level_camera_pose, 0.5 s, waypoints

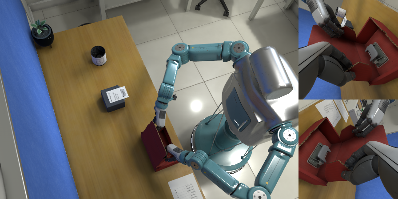R 102 1429 515, -43 90 -11, 15 -4 -99, 0, tips 15 41 123, 20 55 123, 4 56 124. L 169 1430 350, -38 90 -22, 58 4 -81, 0, tips 15 -40 123, 21 -54 124, 5 -55 124. Base. Camera 1600, 5 90 42, 100 -6 0
R526857379457590489515496401000t500500500i500500500m500500500 L542858337462590478558504419000t500500500i500500500m500500500 B500500500

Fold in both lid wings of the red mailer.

R533865382431568476525492404000t501509497i500496499m500498499 L549865340433568469548508413000t502492498i499505499m500501500
